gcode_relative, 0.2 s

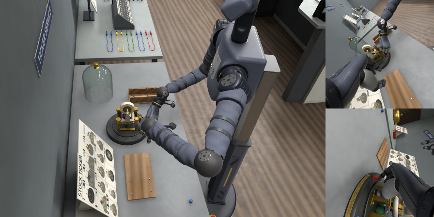R 428 -18 59, 59 13 -80, -18 98 3, 15, tips 15 25 124, 15 67 125, 7 44 74, -10 40 66, -21 39 60. L 393 215 243, 1 0 -100, -23 97 0, 15, tips 15 -25 124, 15 -68 126, 6 -43 74, -10 -40 66, -21 -39 60. Base. Camera 346 1100 1311, -1 -72 -70, -99 -7 8

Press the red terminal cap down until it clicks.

T1 G91 G1 X-0.6 Y0.5 Z-3.4 A0.0 B0.0 C0.0 S15.5
T2 G91 G1 X0.0 Y0.0 Z0.0 A0.0 B0.0 C0.0 S15.0
